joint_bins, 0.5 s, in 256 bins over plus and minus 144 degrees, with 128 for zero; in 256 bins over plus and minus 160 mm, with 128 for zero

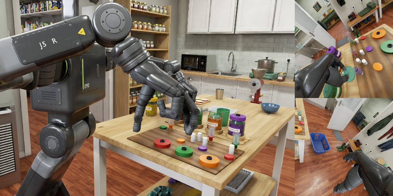R joints 78 82 -56 115 86 -75 18, 415 -363 316, 0 0 -100, 97 26 0, 91, tips 15 -6 124, 24 100 125, 6 100 125, -10 41 66, -21 39 60. L joints 82 92 -90 112 79 -46 13, 407 432 172, 0 0 -100, -98 18 0, 4, tips 15 -34 124, 16 -61 125, 7 -44 63, -10 -42 56, -22 -41 51. Torso joints 386. Base. Camera 497 -830 480, -24 95 -21, 97 25 3

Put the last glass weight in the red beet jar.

128 128 128 128 128 128 128 242 128 128 128 128 128 128 128 128 128 128 128 128 128 128 128 132 137 125 119 131 128 125 0 128 128 128 128 128 128 128 128 128 128 128 128 128 128 128 128 128 128 128
